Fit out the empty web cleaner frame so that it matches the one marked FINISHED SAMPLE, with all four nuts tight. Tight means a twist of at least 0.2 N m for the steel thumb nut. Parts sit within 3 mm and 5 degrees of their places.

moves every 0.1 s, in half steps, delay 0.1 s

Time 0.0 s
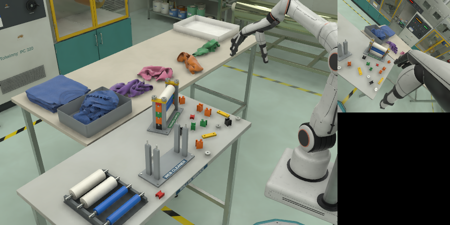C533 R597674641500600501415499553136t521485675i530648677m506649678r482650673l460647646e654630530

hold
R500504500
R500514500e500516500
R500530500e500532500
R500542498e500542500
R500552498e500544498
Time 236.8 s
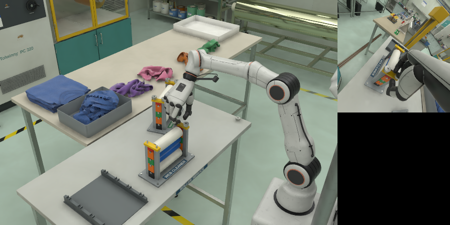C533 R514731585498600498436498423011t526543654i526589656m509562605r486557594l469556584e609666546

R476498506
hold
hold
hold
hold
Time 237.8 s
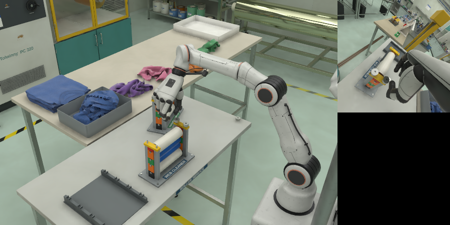C533 R502725585498600499444498417021t524537655i524596657m509562605r486557594l469556584e600672551

R426594483500476500500
R439616486500478500500
R443618487501480502500
R452606488501484502500
R459590490500486502500
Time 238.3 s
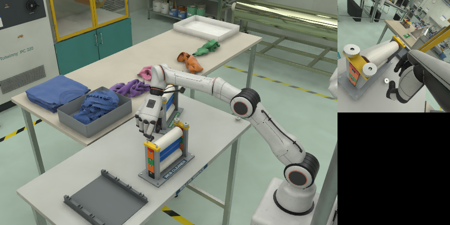C533 R483751581499600500463499407021t523537655i524596657m509562605r486557594l469556584e579690558

R469566494499488504500
R480544497
R490518498501498502500
R499506498501498502500
R502500500
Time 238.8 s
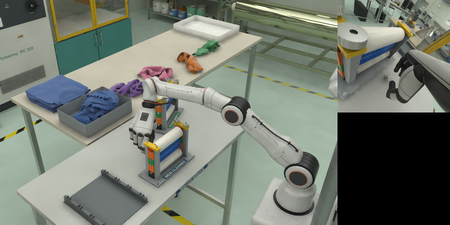C533 R477764579499600499469499405021t523537655i524596657m509562605r486557594l469556584e571701560

hold
hold
hold
R505514495
R509532490498502500500
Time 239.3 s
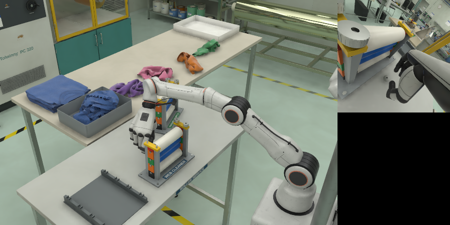C533 R477764580498600500470499405021t523537655i524596657m509562605r486557594l469556584e571700560

R509544490
R508546494t501507500i501497500
R505540497t501509500i501495500
R502528499t501507500i501495500
R502512500t500502500i500495500
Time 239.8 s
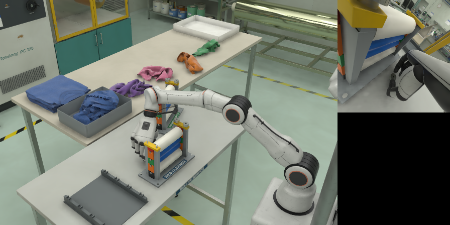C533 R478776578499600499469498405012t524543655i525593657m509562605r486557594l469556584e572699559

Rt499495500i500495500
Ri500495500
Rt500498499i500498499r500500499
Rt501506499i501495498m500500497r500500496l501500498
Rt501509498i501494497m500500495l501501496
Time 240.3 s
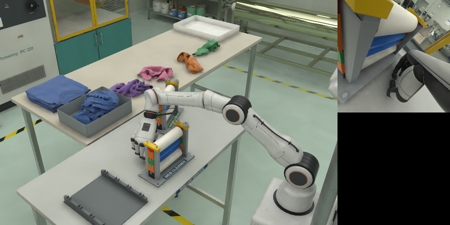C533 R478777578499600499469498405013t524541654i525588657m509561605r486557594l469556584e572699559

Rr500500496
Ri501494498m500500495r500500496l501501496
R502494499m500500496r500500496l501501497
R502476499m500500496r500500496l501501497
R502452499m500500496r500501496l500501497
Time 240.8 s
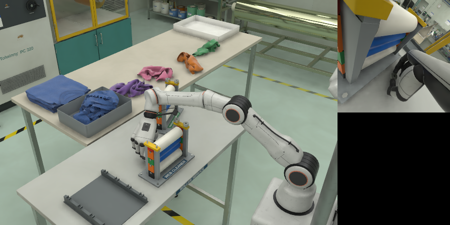C533 R478777578499600499469498405008t524544654i525586656m509562597r486557587l470557578e572699559

R500418498m500500496r499501496l500500497
R501394496m500500496r499501496l500501497
R503380495m500501496r499501497l500501497
R504378491
R507380473500502498500m500502498r500502498l500501498
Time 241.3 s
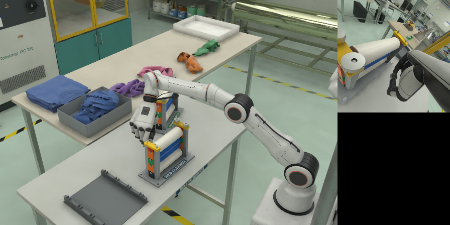C533 R478751577498600499469498405009t524544654i525586656m509562591r486558581l469559573e573696558

R512388452500504498500
R520402431500506500500
R524418415500508500500r499502499
R526442397500510500500
R528466392500510500500
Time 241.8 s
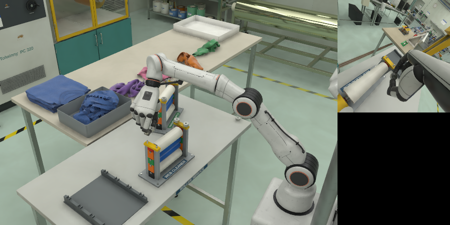C533 R482726560498600500464499407010t524544654i525586656m509564589r486561579l469560572e579685550

R527490404500508500500
R521506425498506500500
R514518452498504501500
R510520476
R506512493
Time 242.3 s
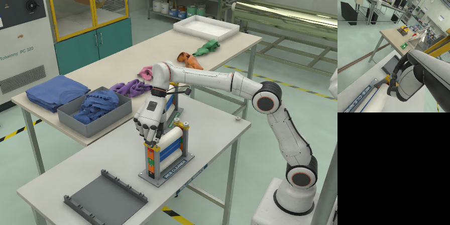C533 R487726539498600500458499409010t524544654i525586656m509564589r485561579l469560572e593671537

hold
hold
hold
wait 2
R504498501
R504500501498502501500
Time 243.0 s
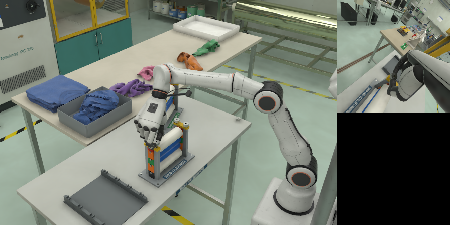C533 R487727539498600499458498409010t524544654i525586656m509564589r485561579l469560572e594670536

R504504501
R503506503
R501506502
R502506500
R504508499
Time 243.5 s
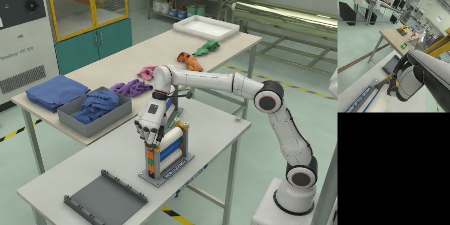C533 R487729539497600498457497410010t524544654i525586656m509564589r485561579l469560572e595670537

R504506499
R502502500
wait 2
R504500501t501504498i500496498
Rt500501500i500499500
Rt500499500i500501500
Rt500499500i500501500
Rt500498500i500502500
Rt500497500i500502500
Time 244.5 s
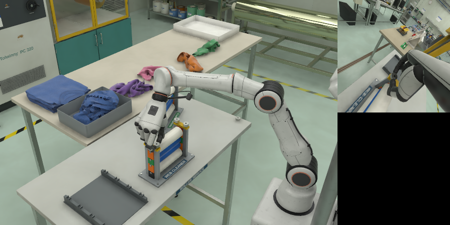C533 R488730539497600498457497410012t524543654i525588657m509564589r485561579l469560572e595670537

Ri500502500
Rt500499500i500502500m500500502r500499501l500499501
Rt501501500m500499508r500498506l501498505
R504498501m500499508r501498505l500498504
R504500501500500498500m500500509r501498509l501497507
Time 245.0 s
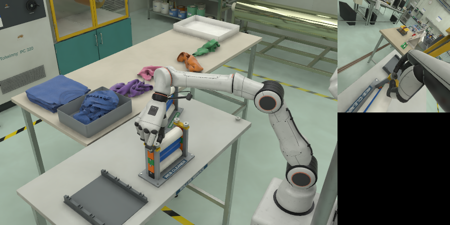C533 R488731539497600498457497410015t524541654i525591657m509563592r485560581l469559574e595670537

R504500501i499501500m500499508r501500506l500500505
Rm500499507r499500505l500501504
Rr499500503l501500502
Rr499500503l501500502
R501498504r500499502
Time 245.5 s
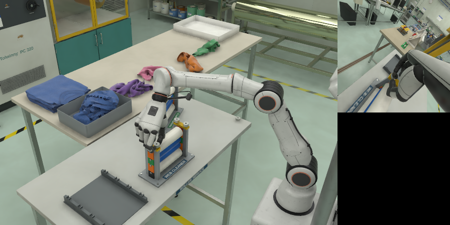C533 R488731539498600499457498410014t525541654i524592657m509562605r486558591l469557581e595670537

R491498529r500499502l500499502
R480498544
R468500502502500500500
R470498449l501499501
R505496450
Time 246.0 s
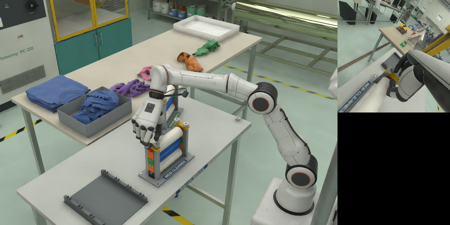C533 R483731544498600499457498410014t525541654i524593657m509562605r486557594l469556584e590674539

R542496480
R555496479
R548498465t504503500
R544498499t504505500
R535498548t502506499
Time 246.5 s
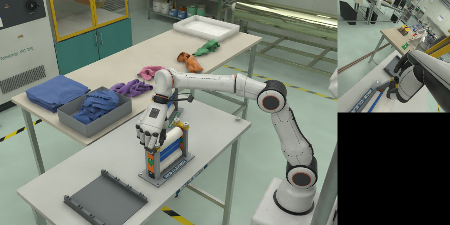C533 R490731534498600499457499410018t524538655i524593657m509562605r486557594l470555584e598668534

R502498548t500501500
R464498520
R451500521t499499500
R458500537i500497499
R463500499
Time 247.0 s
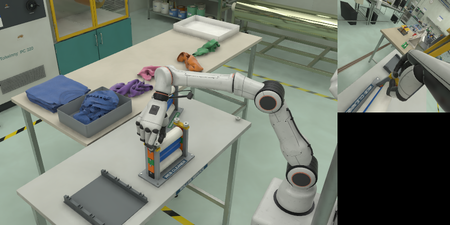C533 R487731542498600499458499409014t525542655i524594657m509562605r486557594l470555584e594671538

R470498449i501496499
R505496450i500499500
R542496480
R553496479
R548498465
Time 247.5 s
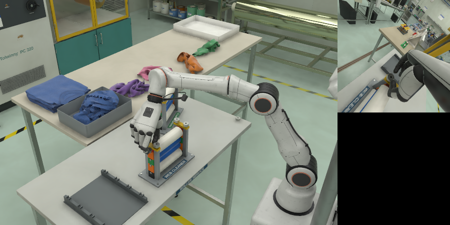C533 R485731538498600500458499409015t521540655i525591657m509562605r486557594l470555584e593671536

R544498499t505505499
R537498549t503506499
R500498548t501502500
R464498518t499500500
R451500521
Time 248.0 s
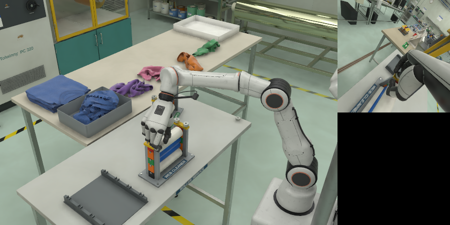C533 R493731541497600499457498410012t526543655i525591657m509562605r486557594l470555584e599668536

R458500537
R463500501
R470498449i500497499
R505496450i500499499
R542496480
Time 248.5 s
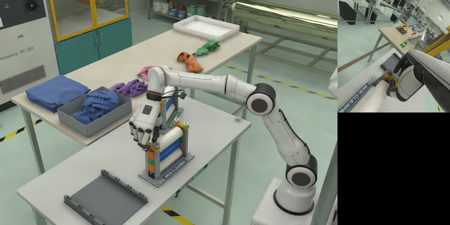C533 R481731540499600499457499410013t525542655i524592657m509562605r486557594l470555584e589674538

R555496479
R548496465
R544496499t505505498
R537498549t503506498
R502500548t500501499
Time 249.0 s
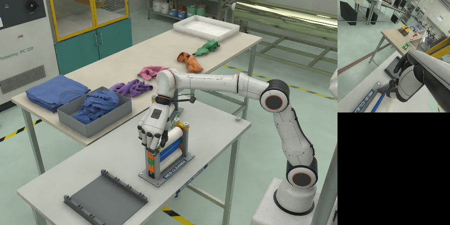C533 R492731535498600500457499410014t525541655i524591656m509562605r486557594l470555584e600667534

R464500518t499500500
R451500521
R458500537t499499501i500498500
R463500501
R470498449
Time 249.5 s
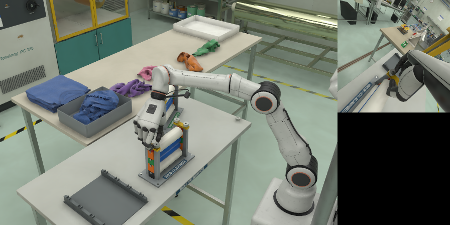C533 R485731544498600500458499409014t525542654i524593657m509562605r486557594l470555584e591673539

R505496450
R542496480
R554496481
R548496465t505503499
R544496499
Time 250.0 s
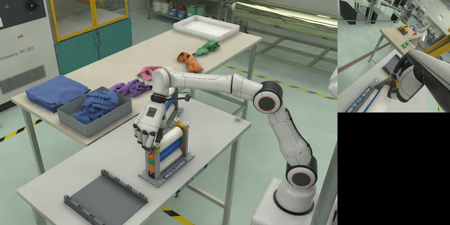C533 R488731537498600500457499410017t521538656i525591657m509562605r486557594l470555584e596669535

R535498548t503506498
R502500548t500501500
R464500520
R451500521
R458500537t499499500
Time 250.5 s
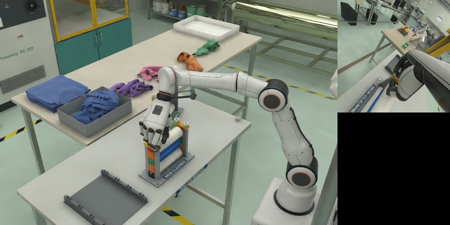C533 R490731540498600499458498409013t525543655i525593657m509562605r486557594l470555584e597669536

R463500501
R470498449i500497499
R505496450i500499500
R544496480
R555496479
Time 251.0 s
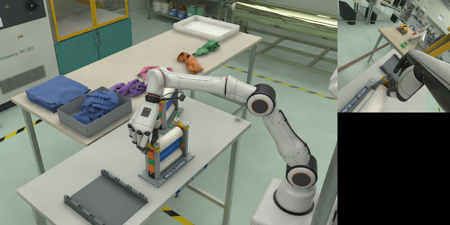C533 R482731537499600500458500409014t523541655i525591657m509562605r486557594l470555584e590673537

R548496465i500500499
R544496499t505505499
R535498548t503506499
R499500543t501502500i500500501
R462500505t499500500
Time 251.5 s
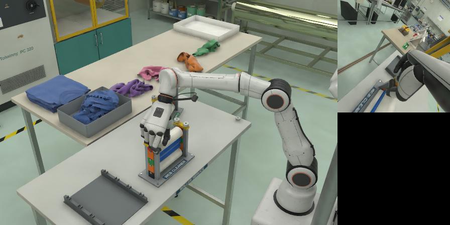C533 R494731539497600500457499410013t526542655i525591656m509562605r486557594l470555584e601667535

R462500488
hold
hold
hold
Ri500500499
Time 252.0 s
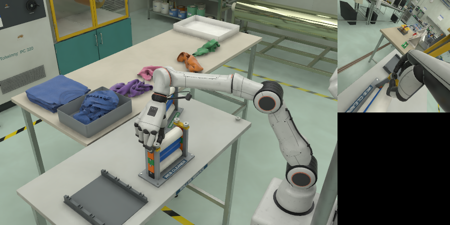C533 R488731539498600500457499410013t525542655i525592657m509562605r486557594l470555584e595670536

hold
R496498515
R485496544498500500500
R474498528
R466498473i500498500
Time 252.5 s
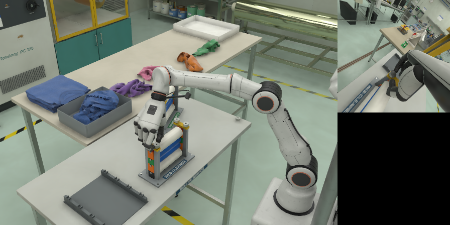C533 R486731543498600499457498410014t525542655i525593657m509562605r486557594l470555584e592672538

R486496443
R527498468
R552496484
R550496467
R543498476
